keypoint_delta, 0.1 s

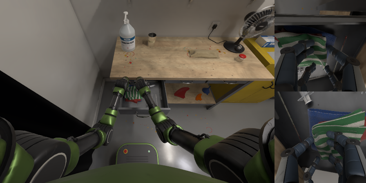R 4 817 555, -13 97 23, -5 22 -97, 29, tips 0 -24 146, 12 23 147, -12 23 147. L -84 817 553, 12 97 21, 7 -22 97, 29, tips 0 24 145, 12 -22 147, -12 -23 146. Base. Head 0 58. Camera 1639, 0 85 53, 100 0 0

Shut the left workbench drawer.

R501492497499501495500499504t500501500i500499499m500499500 L500492497499501495500499504t500500500i500500500m500501500 B500500500
